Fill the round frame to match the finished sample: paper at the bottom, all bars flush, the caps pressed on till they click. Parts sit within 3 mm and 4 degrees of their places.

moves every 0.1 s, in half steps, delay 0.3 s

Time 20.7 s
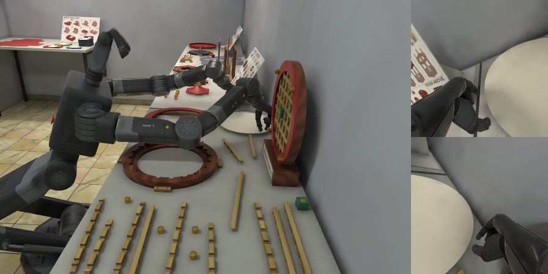C525 R567624550502600501592498540004t515533625i516561626m506544574r490540566l479539560e488606493 L539624615502600501408502460037t515489624i515417625m506456574r490460566l479461560e445601631

R496496500 Le494458505
Le494458501
Le495464498
hold
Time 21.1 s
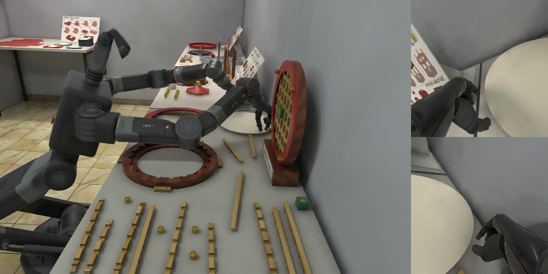C525 R567624550502600501592498540004t515533625i516561626m506544574r490540566l479539560e489606493 L539625615501600501408502460037t515489624i515417625m506456574r490460566l479461560e443593634

hold
hold
hold
hold
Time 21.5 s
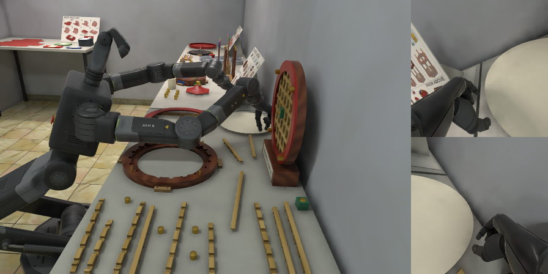C525 R567624550502600501592498540004t515533625i516561626m506544574r490540566l479539560e488606493 L539624615502600501408502460037t515489624i515417625m506456574r490460566l479461560e442588634

Re501490502
Re502480495
Re503468487
Re504464485
Re502464486
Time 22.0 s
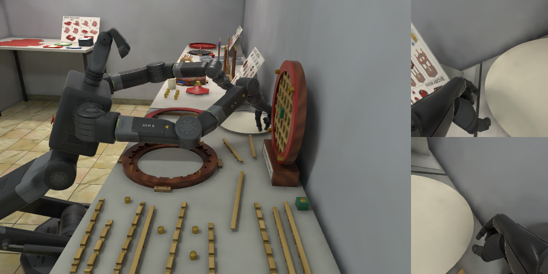C525 R567624550502600501592498540004t515533625i516561626m506544574r490540566l479539560e489605492 L539624615502600501408502460037t515489624i515417625m506456574r490460566l479461560e442588634

Re502464490
Re499462494
R496496500500500500500e498462496
Re496462497
